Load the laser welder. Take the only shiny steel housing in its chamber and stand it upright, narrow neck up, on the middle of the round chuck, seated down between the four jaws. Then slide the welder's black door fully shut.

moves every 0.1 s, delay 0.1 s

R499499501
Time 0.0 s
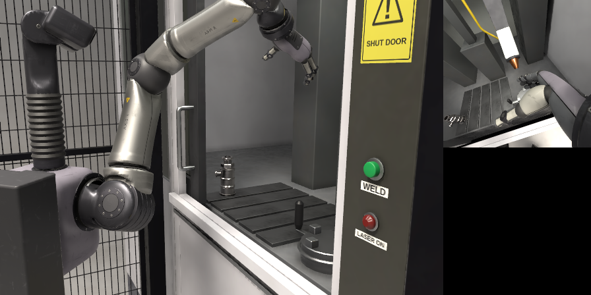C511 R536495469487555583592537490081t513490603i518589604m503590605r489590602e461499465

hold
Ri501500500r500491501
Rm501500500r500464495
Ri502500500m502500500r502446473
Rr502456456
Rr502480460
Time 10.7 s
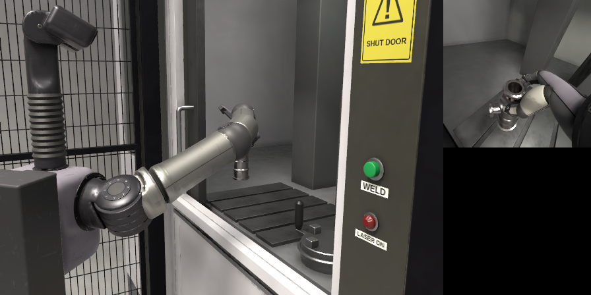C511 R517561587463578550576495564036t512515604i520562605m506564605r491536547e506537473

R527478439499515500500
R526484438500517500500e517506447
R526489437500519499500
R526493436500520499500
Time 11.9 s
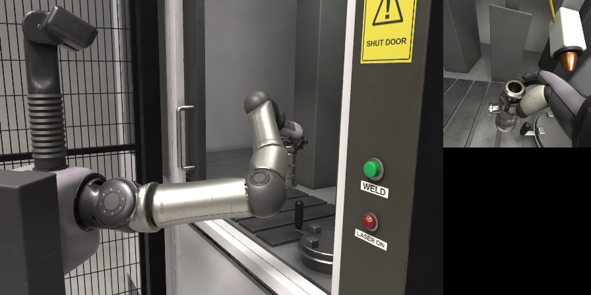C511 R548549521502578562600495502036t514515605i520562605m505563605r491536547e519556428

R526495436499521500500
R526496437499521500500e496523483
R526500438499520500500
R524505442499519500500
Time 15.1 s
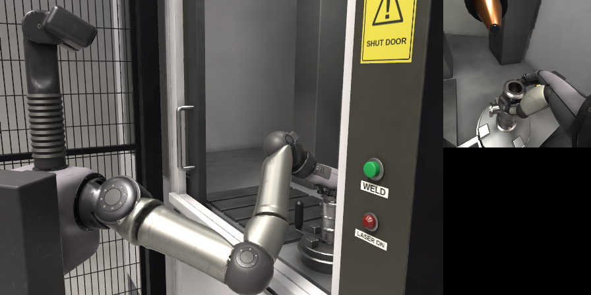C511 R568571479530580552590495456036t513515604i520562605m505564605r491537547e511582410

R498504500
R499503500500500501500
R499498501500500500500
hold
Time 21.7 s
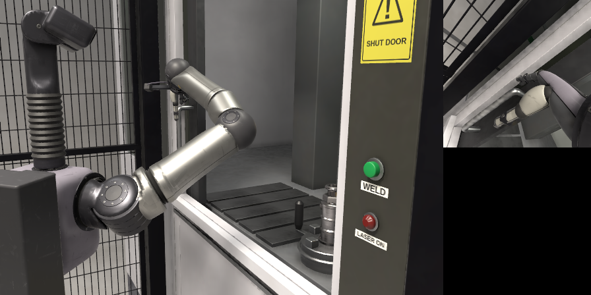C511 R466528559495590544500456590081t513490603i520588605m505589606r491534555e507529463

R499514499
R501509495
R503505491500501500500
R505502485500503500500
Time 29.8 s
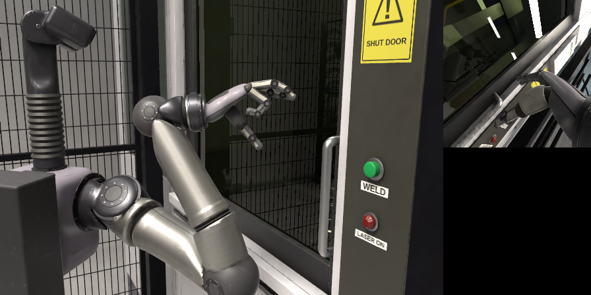C511 R522519417586552498552414499081t513490603i520589604m505590605r491534555e504580398

done
